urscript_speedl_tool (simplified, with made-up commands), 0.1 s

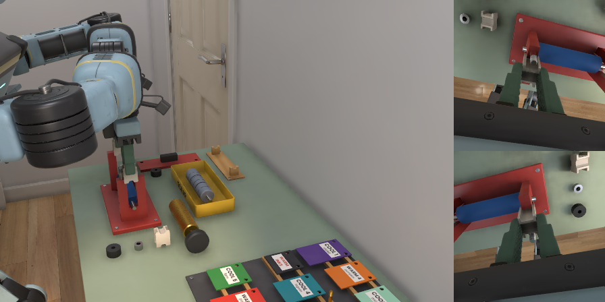R -213 436 889, 1 100 0, 36 0 -93, 20. L -267 436 1034, 1 100 0, 36 0 -93, 20. Base. Camera 1381, 0 41 91, 100 0 0

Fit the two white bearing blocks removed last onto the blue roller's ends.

right: speedl(in_tool([0.000, 0.000, 0.057, 0.00, 0.00, 0.00]), a=5)
right: rq_move(222)
left: speedl(in_tool([-0.001, 0.000, 0.056, 0.00, 0.00, 0.00]), a=5)
left: rq_move(222)
set_base([0.000, 0.000, 0.00])
